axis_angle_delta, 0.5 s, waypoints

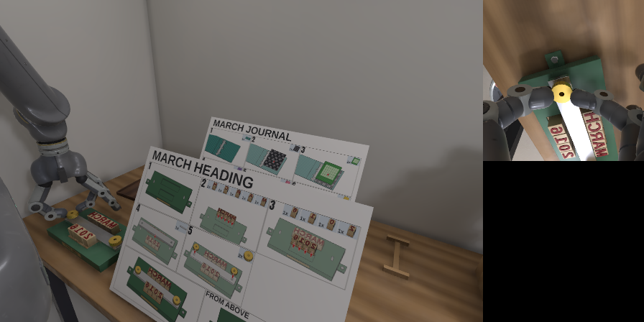R 276 421 844, 0 1 -100, 99 -15 0, 18, tips 0 -23 158, 30 96 176, 0 18 160, -30 100 174. Base. Camera 159 -292 1265, 67 62 -42, 69 -73 2

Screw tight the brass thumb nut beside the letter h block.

position: 0.1 -0.1 -0.1; rotation: -0.03 0.00 -1.00 10.2; gripper: 2.5; thumb: 0.0 -0.4 0.0; index: 0.0 0.2 -0.1; middle: 0.0 0.4 0.0; ring: 0.0 0.2 -0.1
base: 0.0 0.0 0.0
